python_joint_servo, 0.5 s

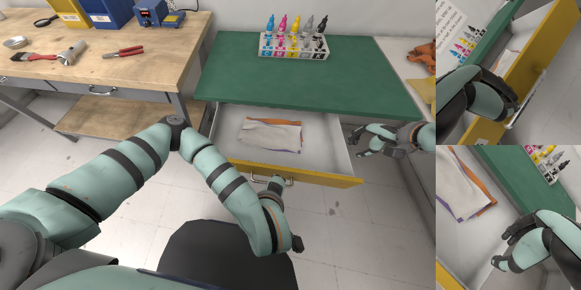R joints 121 104 -123 130 -130 50 -137, 464 -336 852, -9 -1 -100, 99 10 -9, 29, tips 13 19 104, 18 60 105, 3 60 105. L joints 85 9 -89 122 70 -136 157, 325 -113 779, 17 -6 -98, -93 33 -18, 1, tips 13 -34 102, 17 -46 104, 4 -48 104. Torso joints 150. Base. Head 10 46. Camera 198 11 1243, 48 12 -87, 17 -98 -5
right.servo_j([2.113, 1.809, -2.153, 2.262, -2.261, 0.865, -2.386])
right.gripper.move(0.029)
right.move_thumb(0.013, 0.019, 0.104)
right.move_index(0.018, 0.060, 0.105)
right.move_middle(0.003, 0.060, 0.105)
left.servo_j([1.478, 0.149, -1.560, 2.132, 1.225, -2.377, 2.732])
left.gripper.move(0.001)
left.move_thumb(0.013, -0.034, 0.102)
left.move_index(0.017, -0.046, 0.104)
left.move_middle(0.004, -0.048, 0.104)
torso.move(0.150)
base.move(0.000, 0.000, 0.000)
head.move(0.175, 0.802)

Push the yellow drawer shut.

right.servo_j([2.112, 1.806, -2.153, 2.260, -2.261, 0.866, -2.384])
right.gripper.move(0.028)
right.move_thumb(0.013, 0.018, 0.105)
right.move_middle(0.004, 0.060, 0.105)
left.servo_j([1.314, 0.118, -1.664, 2.014, 0.899, -2.213, 2.568])
left.gripper.move(0.010)
left.move_thumb(0.013, -0.028, 0.105)
left.move_index(0.018, -0.050, 0.105)
left.move_middle(0.004, -0.051, 0.105)
